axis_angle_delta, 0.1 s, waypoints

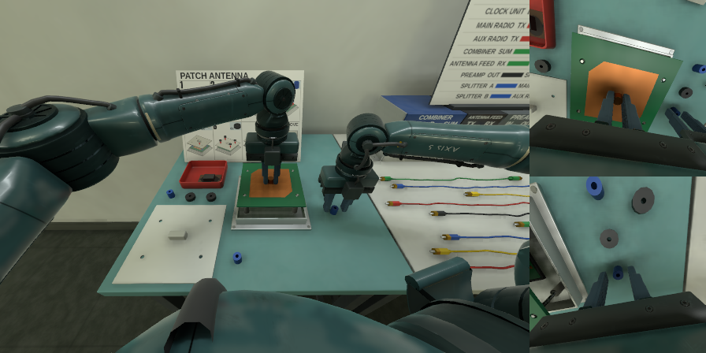R 337 -282 826, 0 0 -100, -27 -96 0, 36. L 426 -131 886, 0 0 -100, -28 -96 0, 15. Base. Head -16 42. Camera 110 -23 1194, 71 -21 -67, -28 -96 0

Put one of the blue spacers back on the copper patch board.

right position: 0.0 0.0 -1.0; rotation: 0.25 -0.96 -0.09 0.2
left position: 0.0 0.0 -3.4; rotation: -0.01 -0.18 0.98 0.6; gripper: 0.0
base: 0.0 0.0 0.0
head: 0.1 0.0
